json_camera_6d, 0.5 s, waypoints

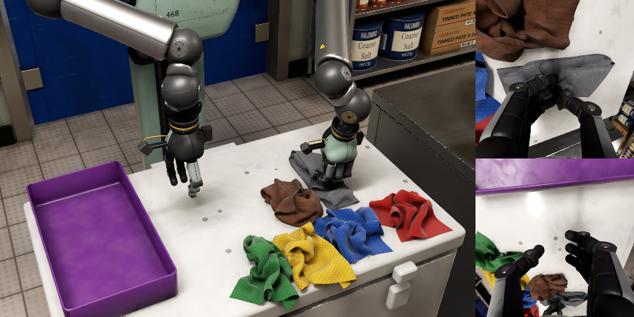R -107 53 1273, 0 79 61, -42 -55 72, 34, tips 0 -26 145, 23 25 147, 0 25 147, -23 25 147. L 218 32 1423, -10 61 78, -24 -78 58, 0, tips 0 5 142, 23 -3 145, 0 -11 147, -23 -4 144. Base. Camera 1780, 0 -80 -60
{"right": {"position": [-0.107, 0.053, 1.273], "rotation": [-0.905, 0.258, -0.337, -0.425, -0.552, 0.718], "gripper": 0.034, "thumb": [0.000, -0.026, 0.145], "index": [0.023, 0.025, 0.147], "middle": [0.000, 0.025, 0.147], "ring": [-0.023, 0.025, 0.147]}, "left": {"position": [0.218, 0.032, 1.423], "rotation": [-0.965, 0.135, -0.225, -0.243, -0.779, 0.578], "gripper": 0.000, "thumb": [0.000, 0.005, 0.142], "index": [0.023, -0.003, 0.145], "middle": [0.000, -0.011, 0.147], "ring": [-0.023, -0.004, 0.144]}, "base": [0.000, 0.000, 0.000]}

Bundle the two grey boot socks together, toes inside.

{"right": {"position": [-0.106, 0.053, 1.274], "rotation": [-0.905, 0.258, -0.337, -0.425, -0.551, 0.718], "gripper": 0.034, "thumb": [0.000, -0.026, 0.145], "index": [0.023, 0.025, 0.147], "middle": [0.000, 0.025, 0.147], "ring": [-0.023, 0.024, 0.147]}, "left": {"position": [0.218, 0.032, 1.424], "rotation": [-0.965, 0.134, -0.224, -0.243, -0.779, 0.578], "gripper": 0.019, "thumb": [0.000, 0.021, 0.145], "index": [0.023, -0.020, 0.147], "middle": [0.000, -0.020, 0.146], "ring": [-0.023, -0.020, 0.147]}, "base": [0.000, 0.000, 0.000]}
